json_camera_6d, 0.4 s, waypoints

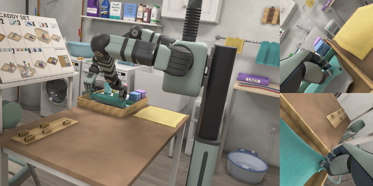R -290 -4 1448, -5 90 43, -45 37 -82, 0, tips 17 40 101, 14 52 105, 5 44 103, -8 36 47. L -99 42 1378, -4 91 40, -44 35 -83, 0, tips 13 -38 102, 17 -50 105, 4 -52 105, -11 -45 102. Base. Camera 480, 12 -96 -25
{"right": {"position": [-0.290, -0.004, 1.448], "rotation": [0.894, 0.233, -0.383, -0.446, 0.368, -0.816], "gripper": 0.000, "thumb": [0.017, 0.040, 0.101], "index": [0.014, 0.052, 0.105], "middle": [0.005, 0.044, 0.103], "ring": [-0.008, 0.036, 0.047]}, "left": {"position": [-0.099, 0.042, 1.378], "rotation": [0.898, 0.211, -0.387, -0.439, 0.348, -0.828], "gripper": 0.000, "thumb": [0.013, -0.038, 0.102], "index": [0.017, -0.050, 0.105], "middle": [0.004, -0.052, 0.105], "ring": [-0.011, -0.045, 0.102]}, "base": [0.000, 0.000, 0.000]}

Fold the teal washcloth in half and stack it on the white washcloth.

{"right": {"position": [-0.297, 0.010, 1.438], "rotation": [0.894, 0.231, -0.384, -0.445, 0.353, -0.823], "gripper": 0.000, "thumb": [0.018, 0.066, 0.085], "index": [0.016, 0.033, 0.097], "middle": [0.004, 0.032, 0.096], "ring": [-0.008, 0.035, 0.048]}, "left": {"position": [-0.106, 0.057, 1.368], "rotation": [0.898, 0.207, -0.388, -0.438, 0.337, -0.834], "gripper": 0.000, "thumb": [0.017, -0.065, 0.084], "index": [0.017, -0.030, 0.095], "middle": [0.004, -0.041, 0.100], "ring": [-0.011, -0.046, 0.102]}, "base": [0.000, 0.000, 0.000]}
